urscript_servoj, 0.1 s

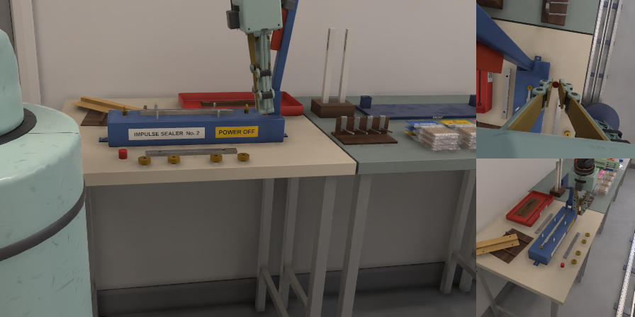R joints 39 43 113 -21 20 70, 578 -492 108, -1 -15 -99, -100 -1 1, 17. Torso joints 164. Base. Camera -530 -194 408, 91 -20 -36, -20 -98 4
servoj([0.6772, 0.7525, 1.9788, -0.3620, 0.3414, 1.2234])
rq_move(231)
set_torso([0.164])
set_base([0.000, 0.000, 0.0000])

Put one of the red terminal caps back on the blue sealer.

servoj([0.6267, 0.7504, 1.9238, -0.2954, 0.3976, 1.2035])
rq_move(243)
